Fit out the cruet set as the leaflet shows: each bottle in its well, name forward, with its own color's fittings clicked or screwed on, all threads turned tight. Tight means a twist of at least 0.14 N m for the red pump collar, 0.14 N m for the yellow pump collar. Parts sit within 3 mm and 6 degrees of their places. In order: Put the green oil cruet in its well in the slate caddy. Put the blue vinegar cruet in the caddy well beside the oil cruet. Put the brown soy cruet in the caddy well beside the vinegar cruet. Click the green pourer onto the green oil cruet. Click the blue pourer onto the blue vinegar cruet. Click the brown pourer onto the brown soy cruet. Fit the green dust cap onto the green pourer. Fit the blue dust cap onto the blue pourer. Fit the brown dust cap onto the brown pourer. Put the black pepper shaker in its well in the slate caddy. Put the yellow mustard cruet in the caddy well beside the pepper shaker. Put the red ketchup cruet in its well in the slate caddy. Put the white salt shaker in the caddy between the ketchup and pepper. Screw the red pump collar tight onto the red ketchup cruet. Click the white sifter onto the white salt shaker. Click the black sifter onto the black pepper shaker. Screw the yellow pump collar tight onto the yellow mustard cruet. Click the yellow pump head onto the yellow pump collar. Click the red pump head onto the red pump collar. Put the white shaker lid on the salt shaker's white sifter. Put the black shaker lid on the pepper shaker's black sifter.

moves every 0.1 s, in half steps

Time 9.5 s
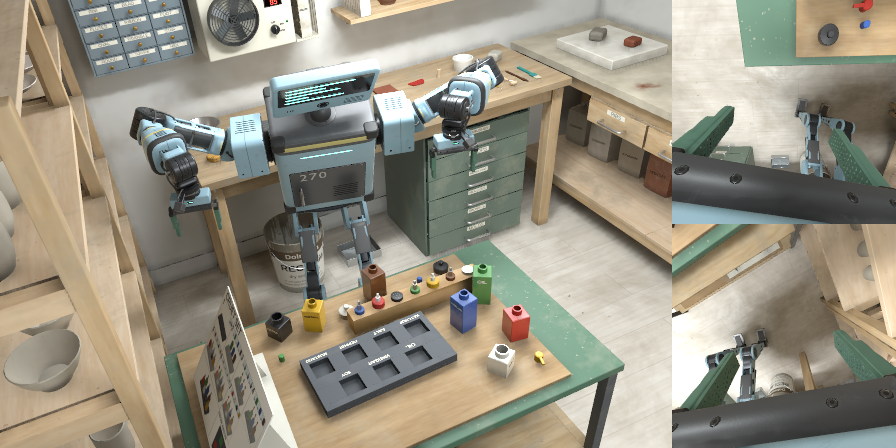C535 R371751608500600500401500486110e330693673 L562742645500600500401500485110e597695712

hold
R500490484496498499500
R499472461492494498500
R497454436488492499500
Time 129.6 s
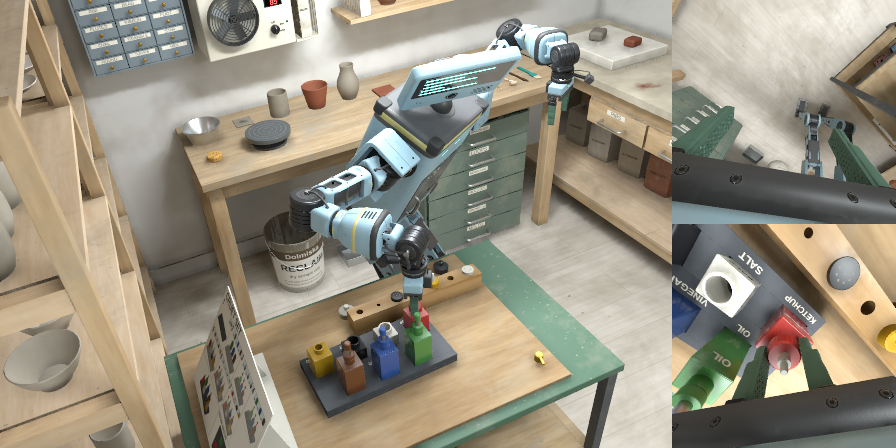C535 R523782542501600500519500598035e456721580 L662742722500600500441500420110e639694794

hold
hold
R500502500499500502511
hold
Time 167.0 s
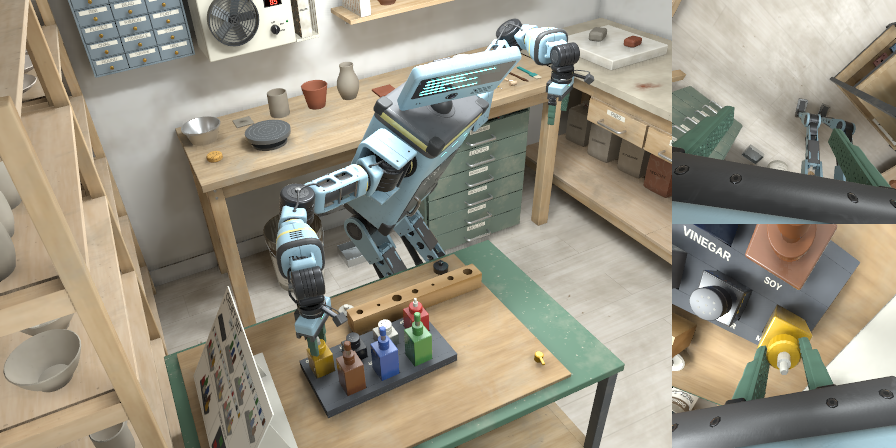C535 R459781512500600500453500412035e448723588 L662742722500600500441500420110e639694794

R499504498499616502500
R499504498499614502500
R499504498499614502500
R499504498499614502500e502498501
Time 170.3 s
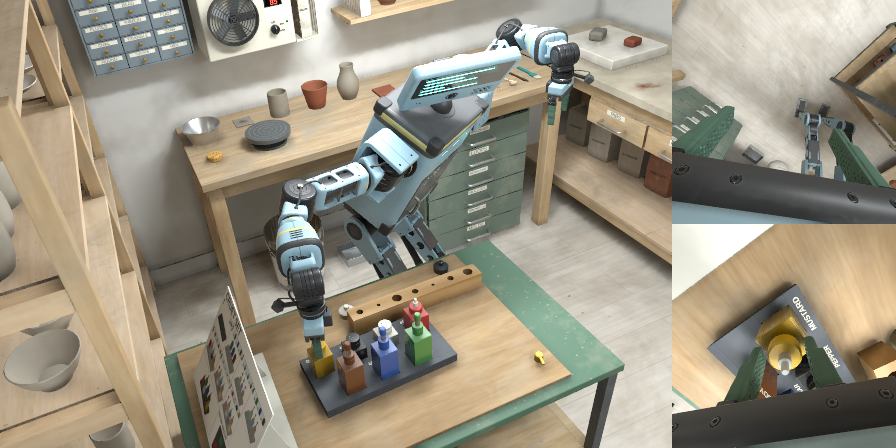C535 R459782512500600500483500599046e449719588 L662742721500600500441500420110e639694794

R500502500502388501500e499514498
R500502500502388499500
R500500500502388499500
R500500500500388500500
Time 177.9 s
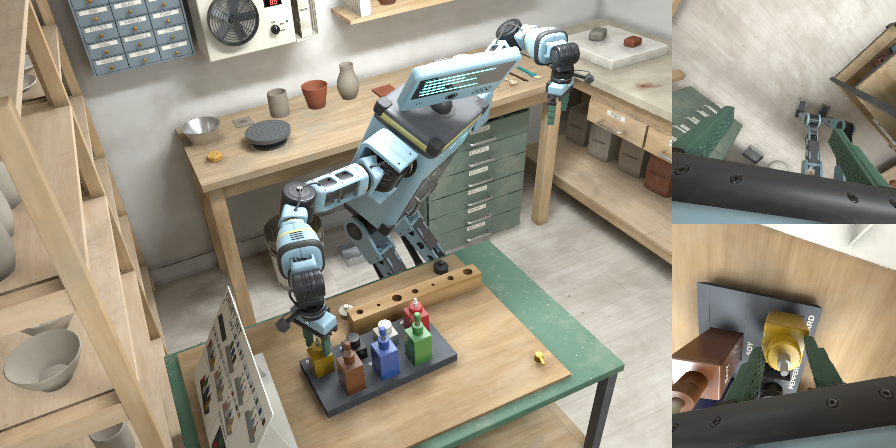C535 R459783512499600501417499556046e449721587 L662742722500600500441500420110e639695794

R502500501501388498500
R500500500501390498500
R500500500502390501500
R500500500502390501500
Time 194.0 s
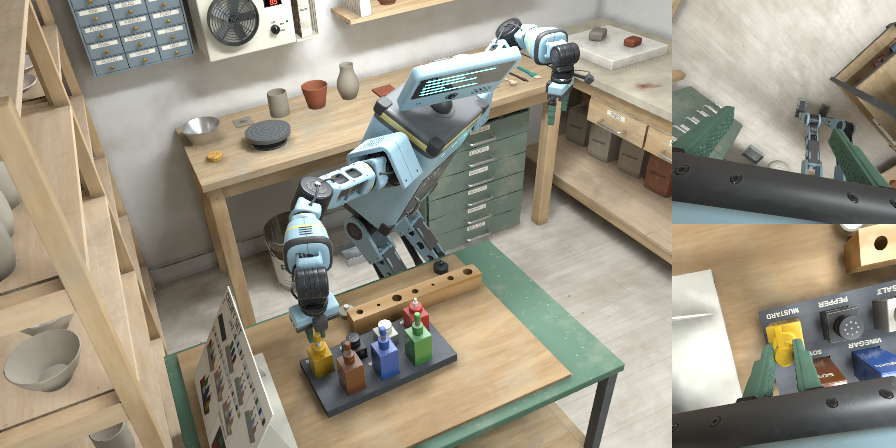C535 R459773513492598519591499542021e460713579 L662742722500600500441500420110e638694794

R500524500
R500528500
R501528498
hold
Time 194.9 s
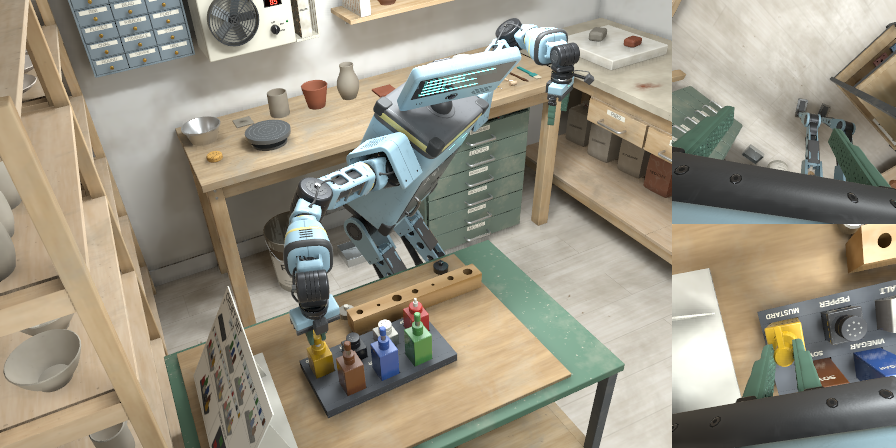C535 R459774513492598519591499542021e459714579 L661742721500600500441500420110e638694794

R500494500
hold
hold
hold
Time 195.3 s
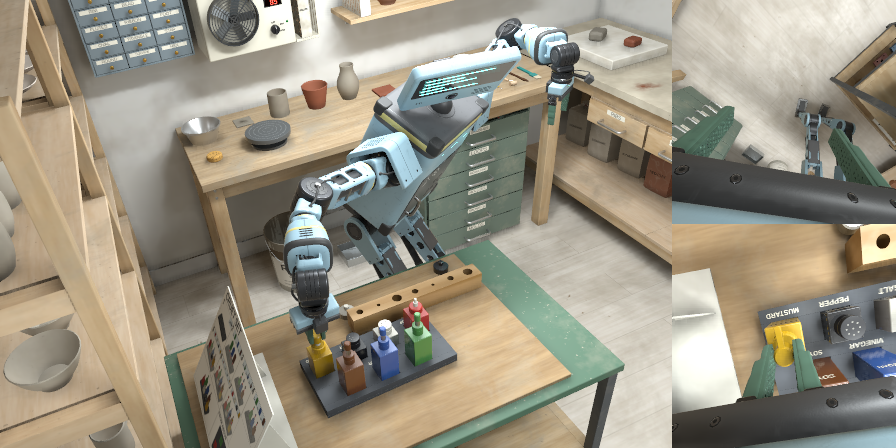C535 R459774513492598519591499542021e460714579 L662742721500600500441500420110e638694794

hold
R500502500
R500508500500500500511
hold
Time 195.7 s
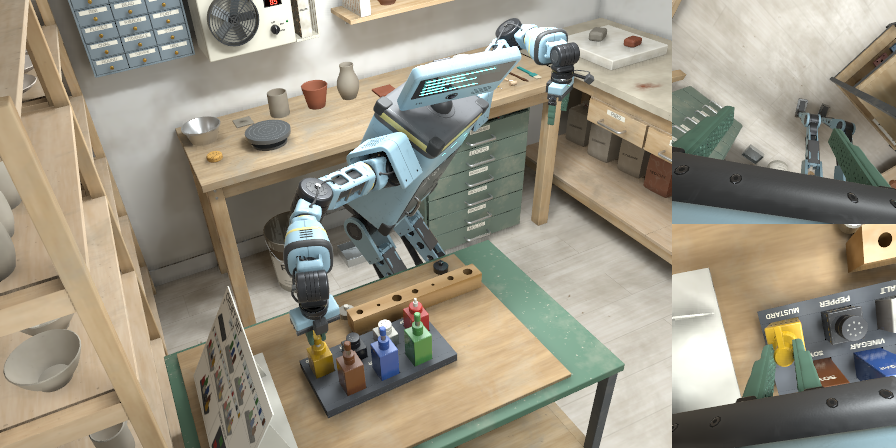C535 R459775513492598519591499542028e460714579 L662742721500600500441500420110e638694794

hold
hold
R499496502
R503470503
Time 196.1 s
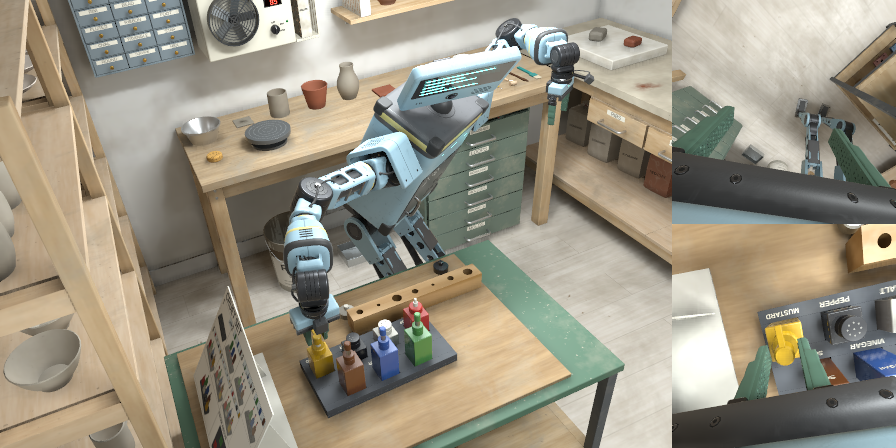C535 R459774513492598519591499542032e459714579 L662742721500600500441500420110e638694794

R512444510498498499500
R532452528494494498500
R552476546492492498500
R564494559491490495500
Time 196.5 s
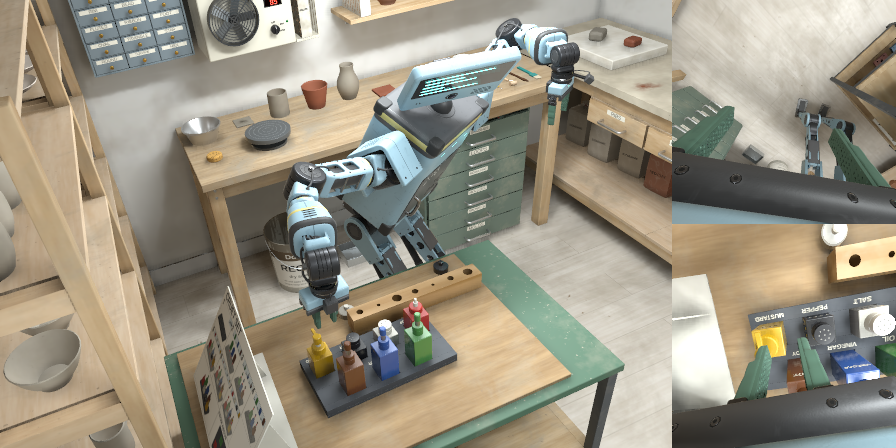C535 R467766520492599514589500546032e456705586 L662742722500600500441500420110e638694794

R574506568490486493500e493416562
R583516575488486492500e528382562
R588526580488486492500e552384552
R585532576488486492500e555406540
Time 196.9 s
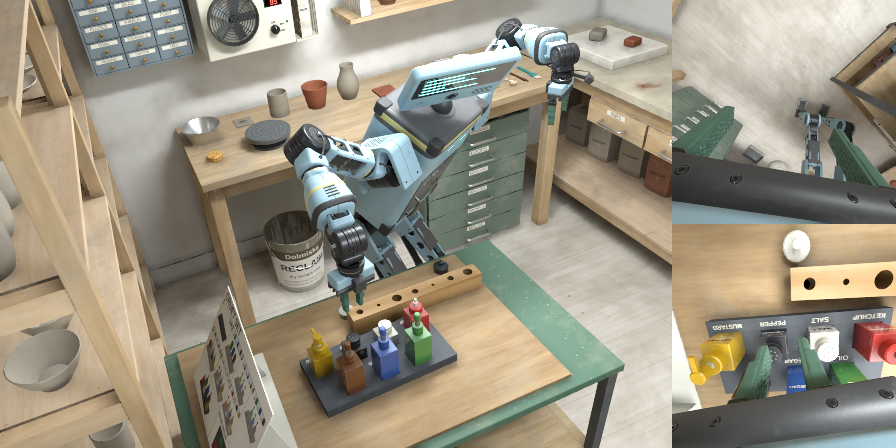C535 R484770537496600504583501555032e460685598 L662742722500600500441500420110e638694794

R566528560491490493500e549434526
R545520540495494495500e535460516
R522512519497496495500e517484507
R507504506
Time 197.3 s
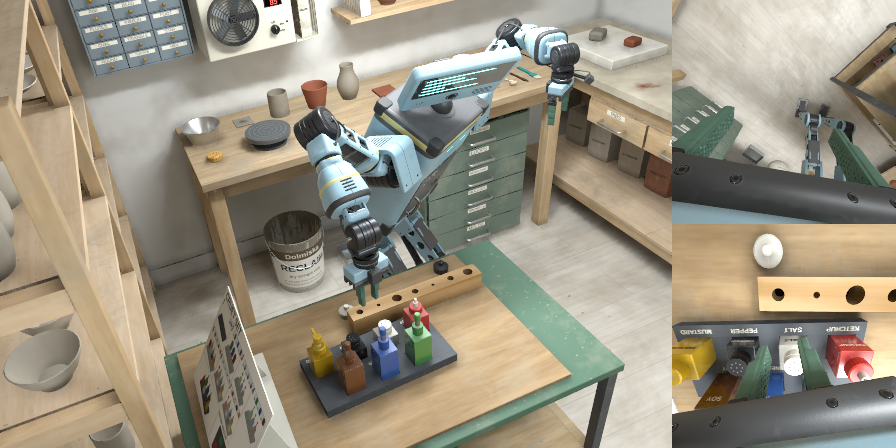C535 R492773544499600500581500559032e467675602 L662742721500600500441500420110e638694794

hold
hold
B500500498
B500501490
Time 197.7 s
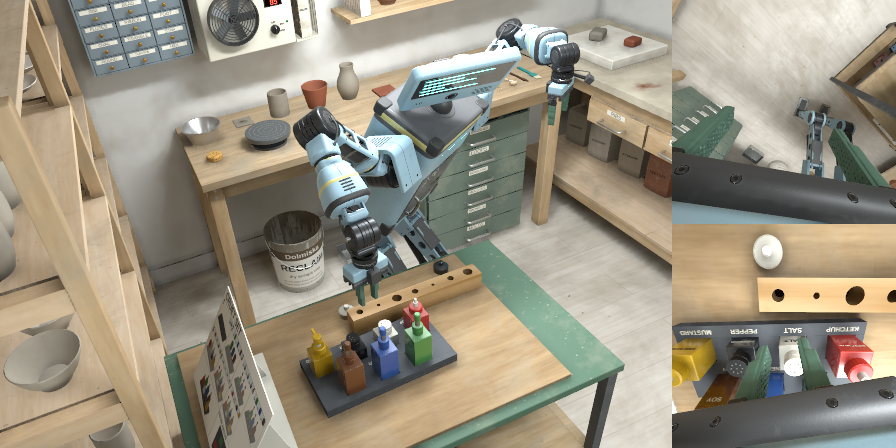C535 R491773544500600500581500558032e467675602 L662742721500600500440500420110e639694794

B501503477
B501504463
B502506450
B502507440
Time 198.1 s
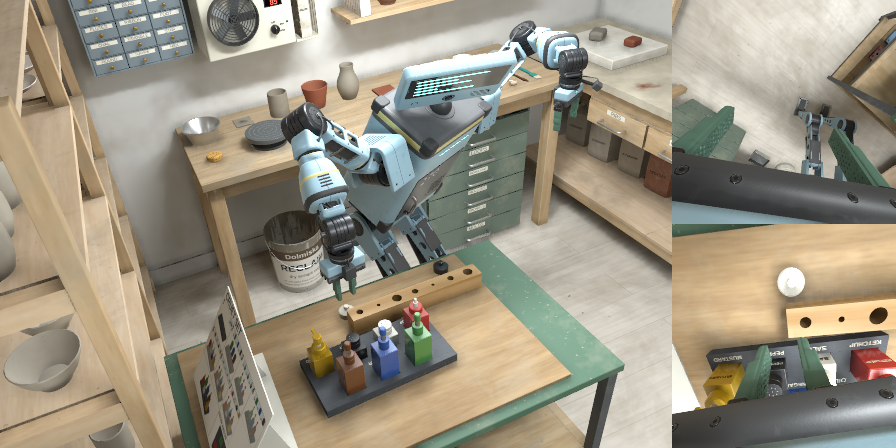C535 R474773552500600500588500548032e459675611 L665742706500600500431500428110e649694784

B502508432
B502508428
B502508427
B503508428
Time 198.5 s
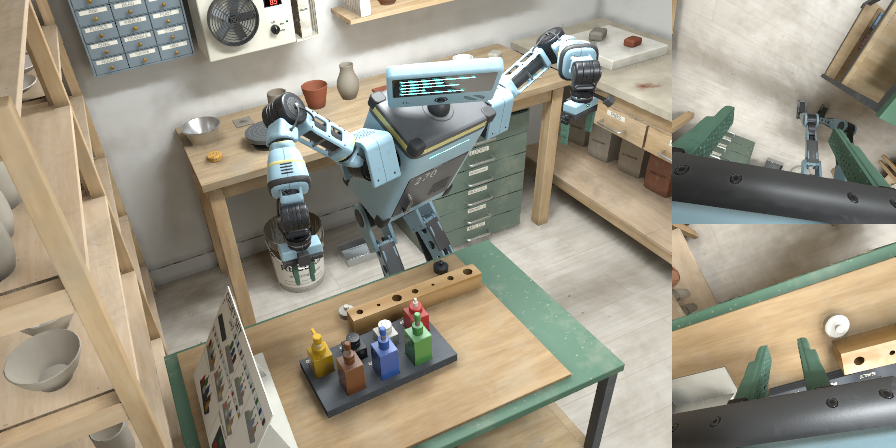C535 R446773571500600500596500528032e444675631 L665742680500600500417500444110e666694760

B503508434
B502507442
B501505452
B501504465
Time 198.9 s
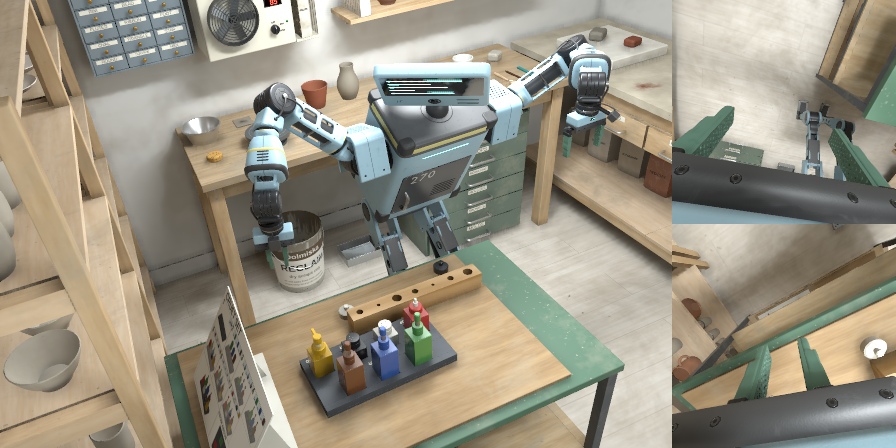C535 R428773589500600500599500512032e435675650 L662742661500600500409500459110e677694737

B501502479
hold
hold
hold
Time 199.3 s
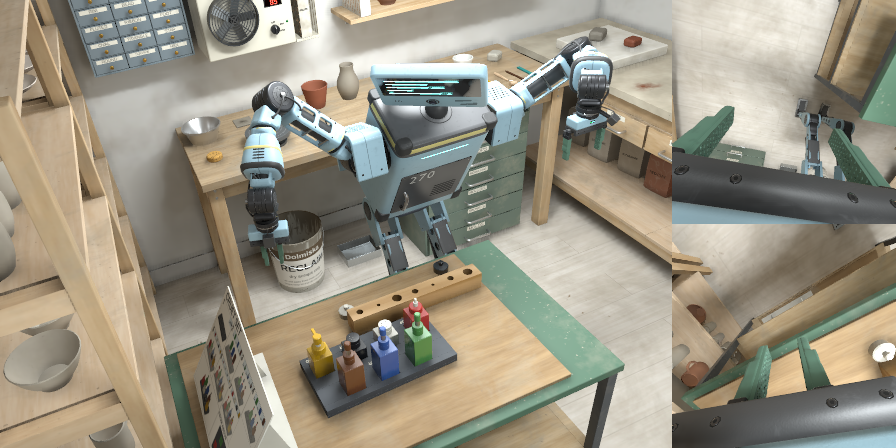C535 R425773591500600500600500509032e433675654 L661742658500600500408500461110e679694732

hold
hold
R535500499500470500523
R570500498500438500500
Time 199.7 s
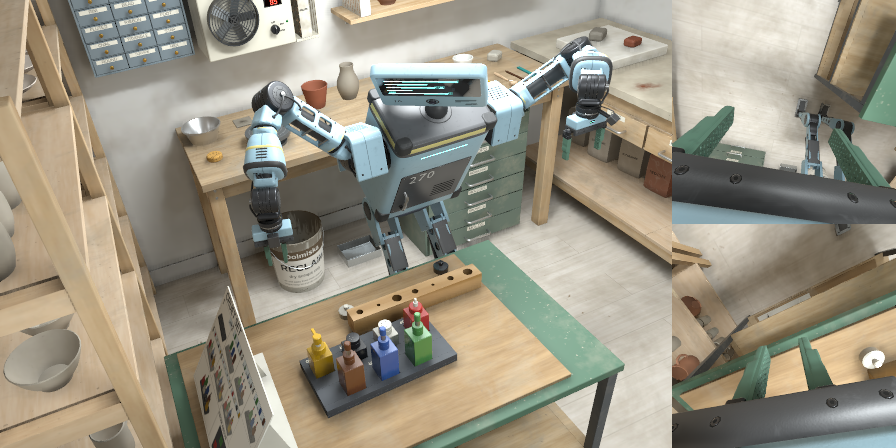C535 R430773591500600500597500524042e433675655 L661742658500600500408500461110e678694732

R592498496500420500500
R600498496502412499500
R605502497502408499500
R605504497500408500500
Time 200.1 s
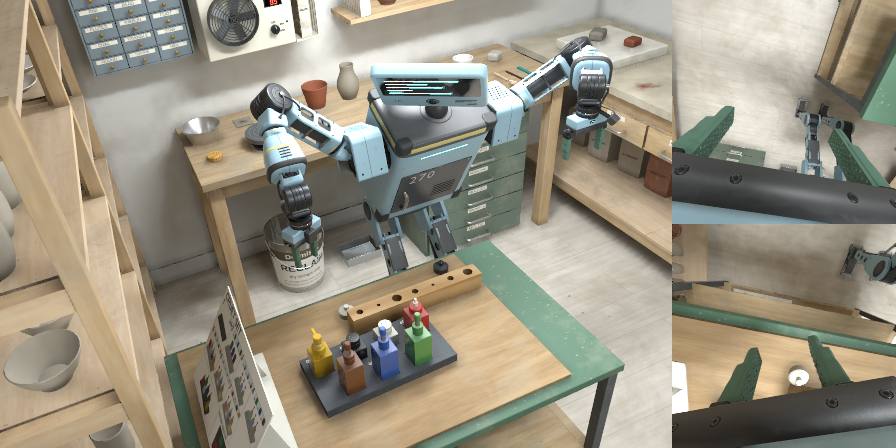C535 R452773591499600500561500579055e432676653 L661742658500600500408500461110e678694732

R605504497499408498500
R605506497501406498500
R604508495502408499500
R605510497500410500500
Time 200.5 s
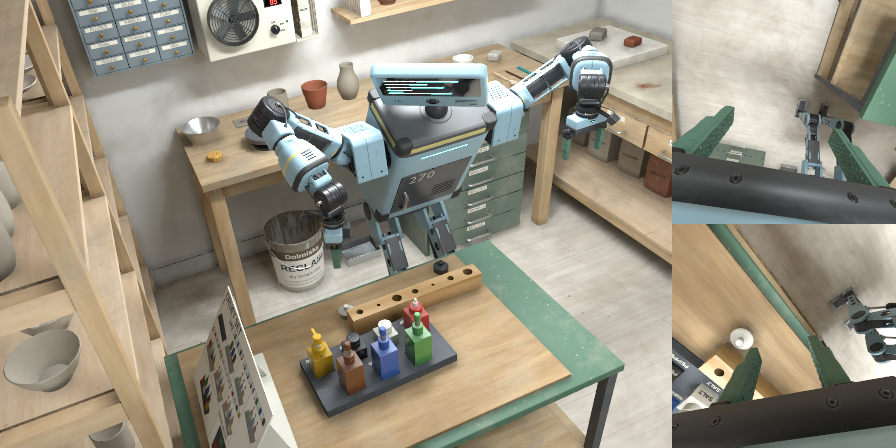C535 R474774590499600500496500600055e430682643 L661742658500600500408500461110e678694732

R605510497499410498500
R605512497501408498500e526522419
R605514497502408499500e546510415
R607516496501408498500e561502417
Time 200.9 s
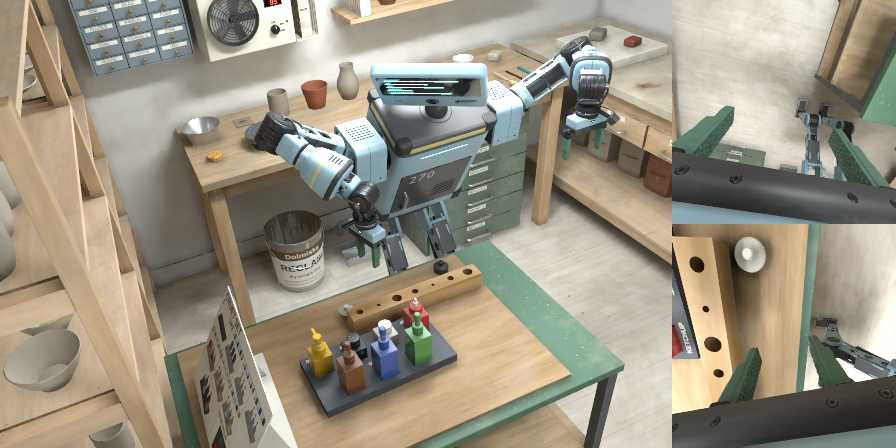C535 R497777590499600500433499574055e436686626 L661742658501600500408501461110e678694732

R609518496499408498500
R607520496499408498500
R605522497502408499500e577520425
R607522496502408499500e568546422
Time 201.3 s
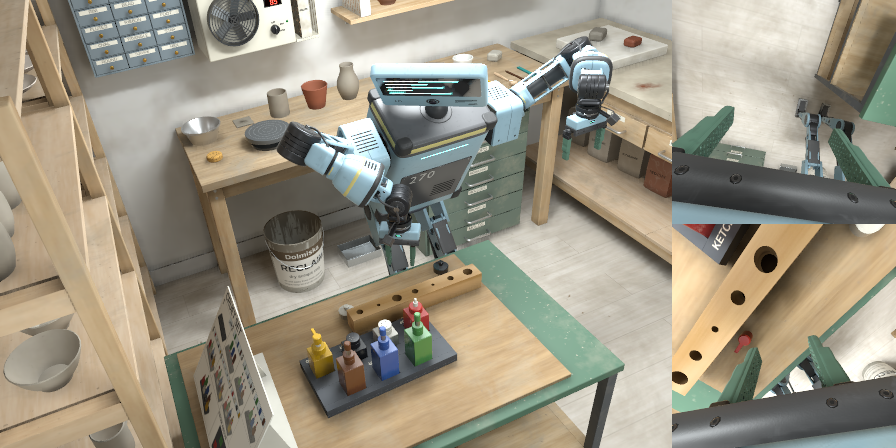C535 R519781589499600500401499513055e453687609 L662742658500600500408500461110e678694732

R605526497501410498500e562562423
R596530497499414498500e562568430
R568544498499440498500e543570445
R537556498499468498500e527562462
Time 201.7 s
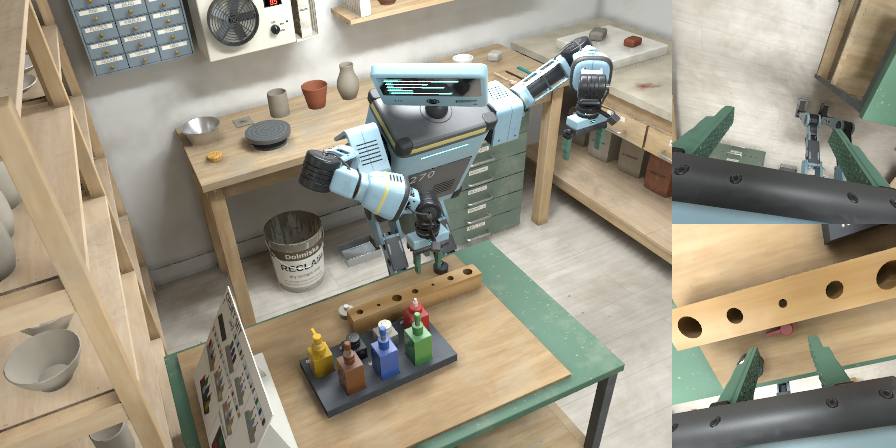C535 R536789589500600500408500461055e466701594 L662742658500600500408500461110e678694732

R512558499e514550476
R504550499500498500500e501548481
R500532500
hold
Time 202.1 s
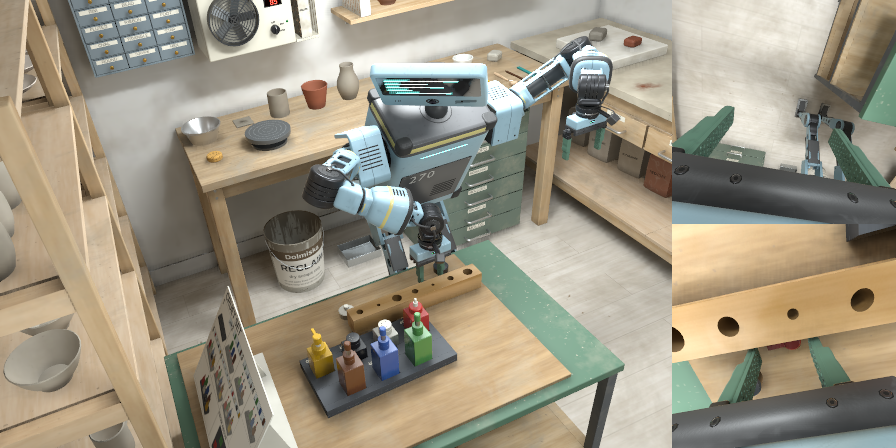C535 R537797589500600500409500458055e467710590 L661742658500600500408500461110e678694732

hold
hold
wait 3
R502500499
hold
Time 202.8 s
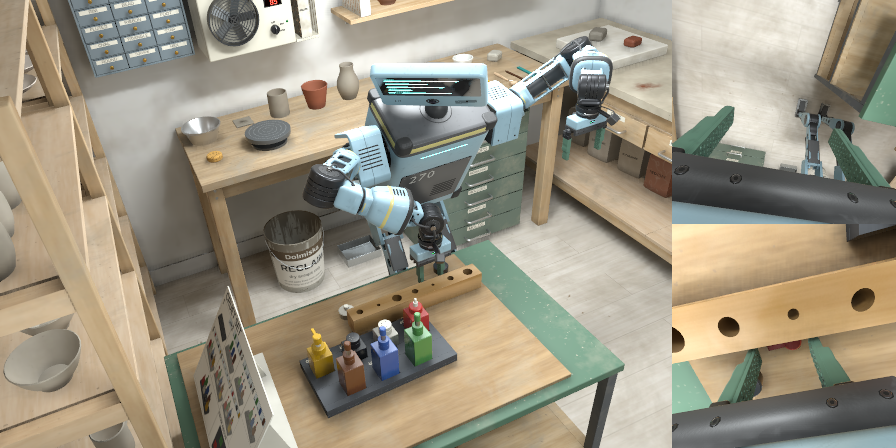C535 R538797589500600500409500459055e468710590 L661742658500600500408500461110e679694732

hold
hold
R498516501
R497530503499502498500
R496538501
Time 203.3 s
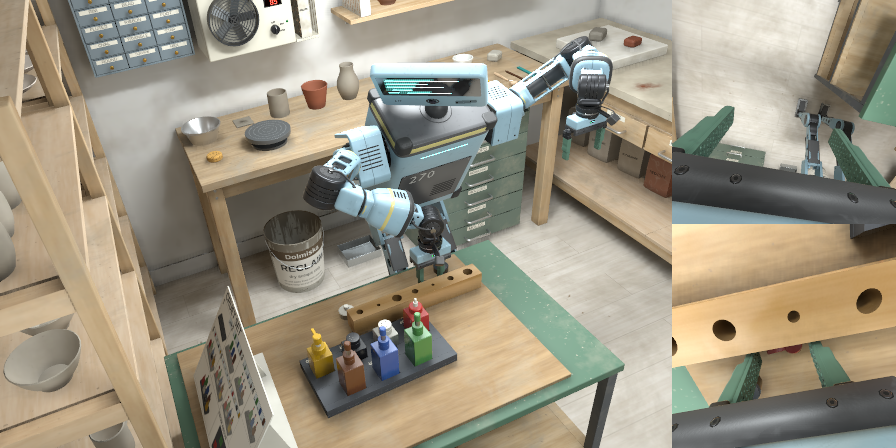C535 R537801589500600500409500459055e468712589 L661742658500600500408500461110e679694732

R498534501500500500500
R500522500
hold
hold
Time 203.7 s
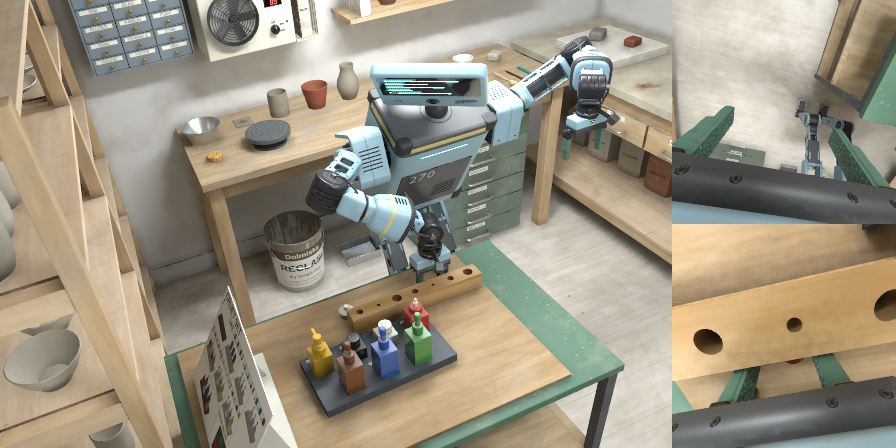C535 R537805589500600500409500459055e469714588 L662742658500600500408500461110e679694732

R500498500500500500460
R500500500500500500460
R500500500500500500460
R500500500500500500490
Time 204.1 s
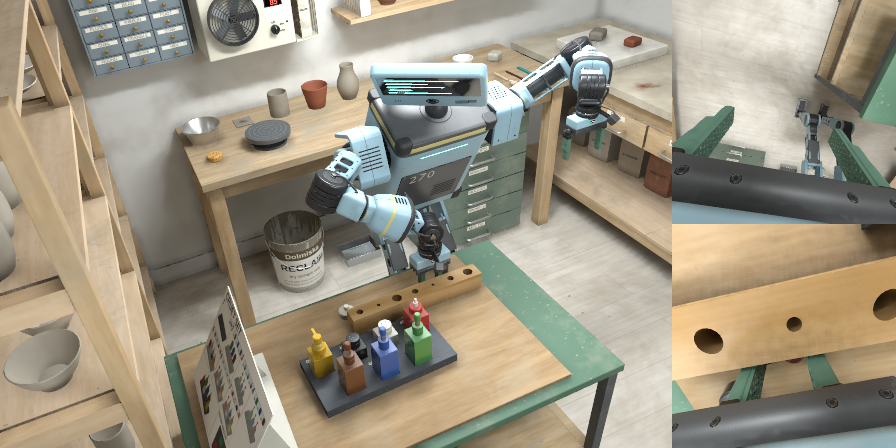C535 R537805589500600500409500459042e469714588 L661742658500600500408500461110e679694732

R500498500500500500490
R500482500500500500490
R500462500
R500446500
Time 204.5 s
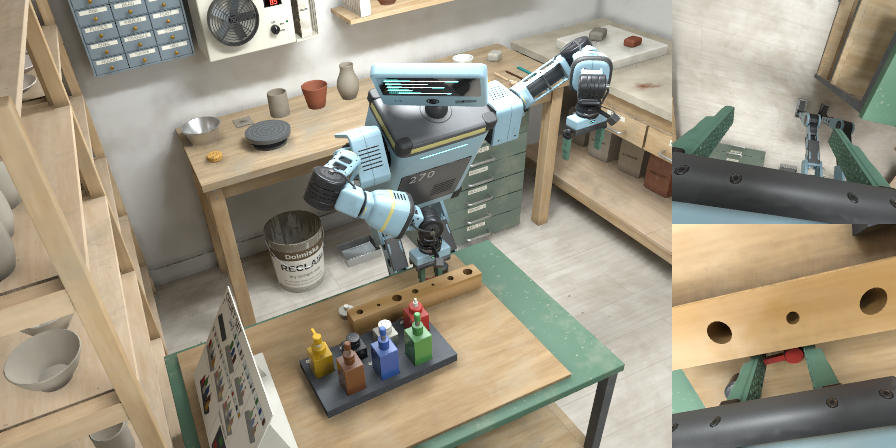C535 R537800589500600500409500459042e468712589 L661742658500600500408500461110e679694732

R500436500
R501440502e485478512
R501450502
R500472500
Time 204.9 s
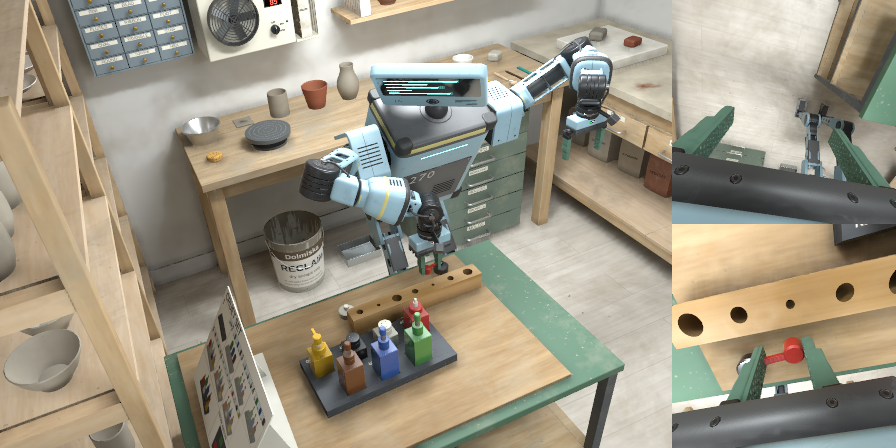C535 R537788589500600500409500459042e465707592 L661742658500600500408500461110e679694732

hold
hold
hold
hold
R493478483500484500500
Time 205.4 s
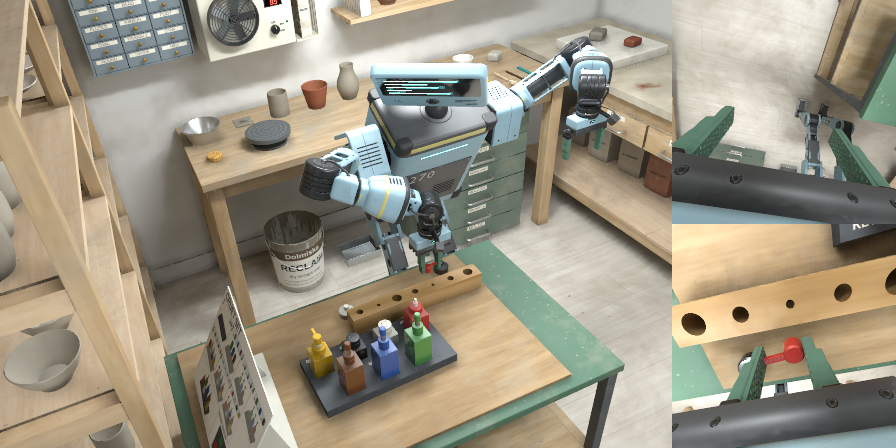C535 R537787589500600500409500458042e465706592 L661742658500600500408500461110e679694732

R486458464500464500500
R479450444500444500500
R475452428500430500500
R470454419500420500500e478514504
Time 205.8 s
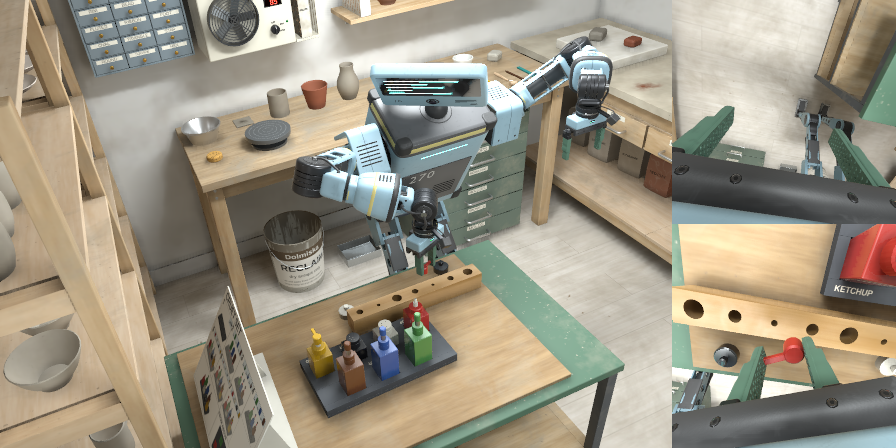C535 R533777575500600500436500423042e460705595 L661742658500600500408500461110e679694732

R469458417500418500500
R469464417498416501500
R469468417498416501500
R469472417498416501500
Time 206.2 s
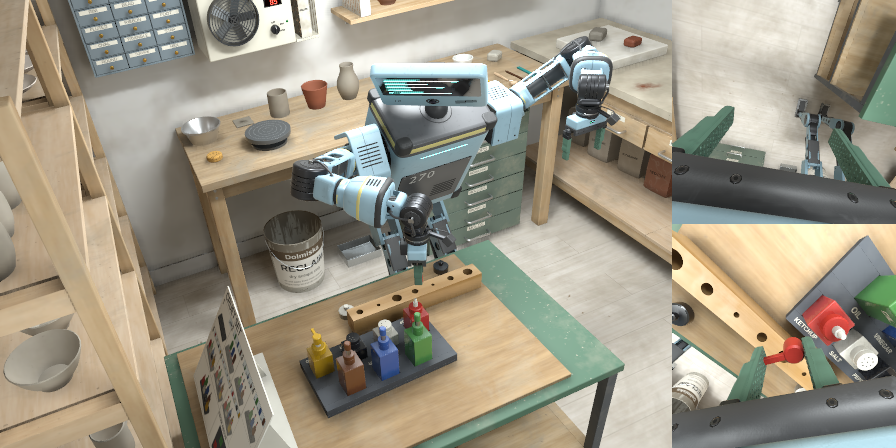C535 R526769557501600500493500400042e458707594 L661742658500600500408500461110e679694732

R472480418498416501500
R477498436498434501500
R484514455498454501500
R492516477498474501500
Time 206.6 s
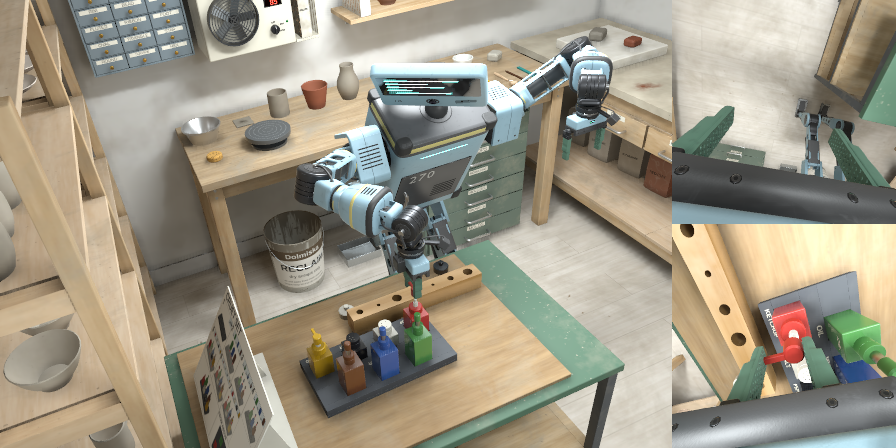C535 R522769545501600500536500407042e461710593 L661742658500600500408500461110e679694732

hold
hold
R500500500
hold
R502506499
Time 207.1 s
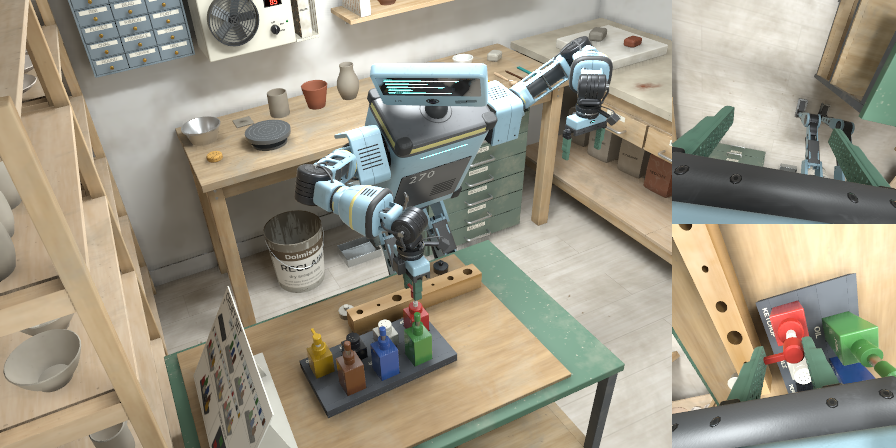C535 R522769544501600499538499407042e461710592 L661742658500600500408500461110e679694732

R502514499e501512496
R500516500
R500516500
R500518500
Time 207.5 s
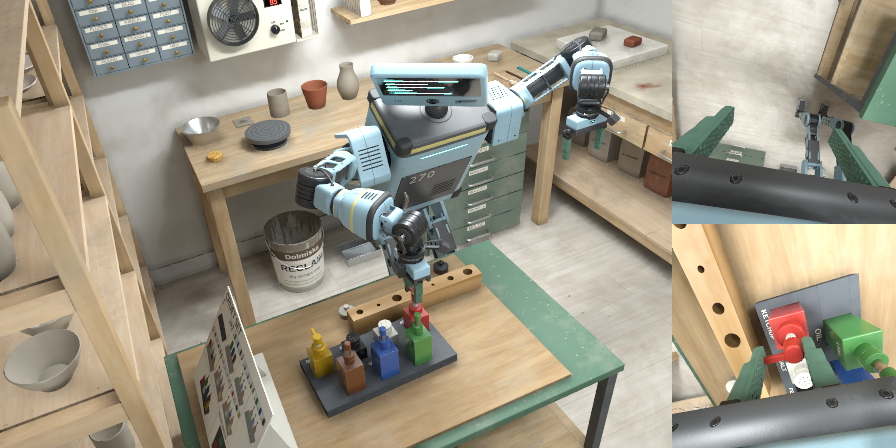C535 R522772544501600499538499407042e461712592 L661742658500600500408500461110e679694732

R500524500
R500528500
R500530500
R500528500
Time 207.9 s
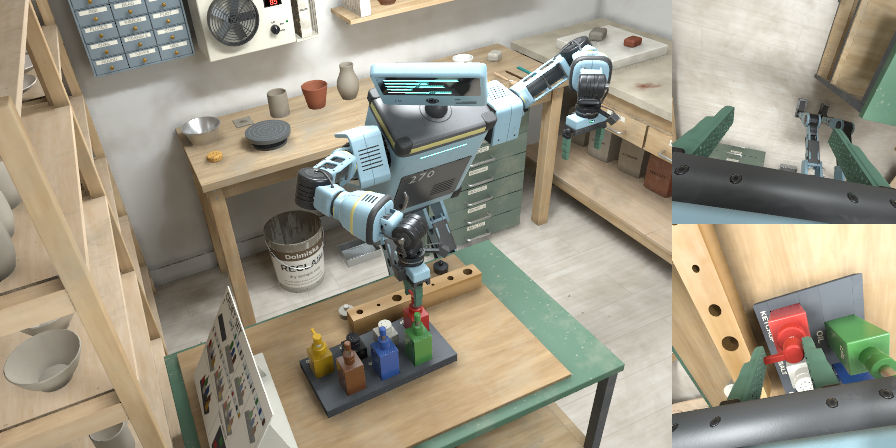C535 R522775545501600498537498407042e460713592 L661742658500600500408500461110e679694732

hold
hold
R500506500
R500492500
